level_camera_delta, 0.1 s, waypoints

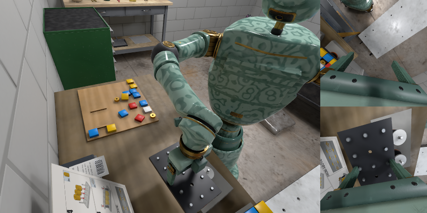R 107 476 246, 0 100 0, 83 0 55, 89. L 612 368 142, 0 100 0, 92 0 -40, 110. Base. Camera 625, 5 67 74, 100 -7 0

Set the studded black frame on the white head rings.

R513500512500500500490 L500500500500500500500 B500500500
